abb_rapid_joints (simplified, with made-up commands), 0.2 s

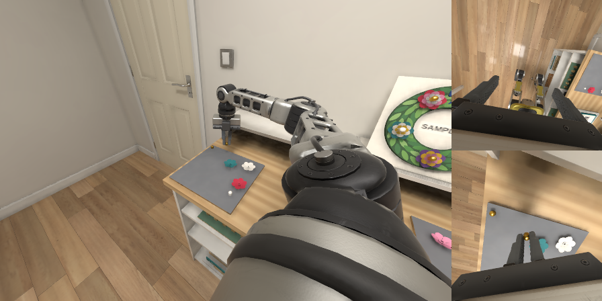R joints 60 76 -55 72 82 -94 54, 414 -561 82, 0 0 -100, -87 -50 0, 13. L joints 150 22 -120 83 -36 97 -130, 391 106 394, 0 0 -100, 0 -100 0, 110. Torso joints 376. Base. Head -56 35. Camera 90 -73 446, 46 -68 -58, -83 -56 0
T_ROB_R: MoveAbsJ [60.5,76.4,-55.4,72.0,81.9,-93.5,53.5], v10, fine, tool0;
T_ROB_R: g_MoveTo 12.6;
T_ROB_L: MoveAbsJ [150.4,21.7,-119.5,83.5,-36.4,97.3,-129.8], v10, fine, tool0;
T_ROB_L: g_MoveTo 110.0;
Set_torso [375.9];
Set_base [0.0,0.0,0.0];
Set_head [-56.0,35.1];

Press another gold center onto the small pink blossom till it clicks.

T_ROB_R: MoveAbsJ [60.4,76.5,-55.4,72.1,82.0,-93.5,53.5], v80, fine, tool0;
T_ROB_R: g_MoveTo 0.1;
Set_base [-12.0,0.0,0.0];
Set_head [-55.9,35.1];
